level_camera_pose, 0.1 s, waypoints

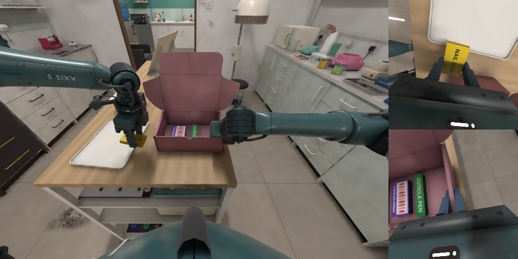R 105 355 384, 1 76 65, 100 1 -2, 9. L -199 334 336, -15 99 1, 9 0 100, 44. Base. Head 0 41. Camera 1251, 0 66 75, 100 0 0
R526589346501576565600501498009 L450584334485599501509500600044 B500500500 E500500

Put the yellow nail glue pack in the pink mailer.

R526589346501576565600501498000 L450578333487599503532501595042 E499500
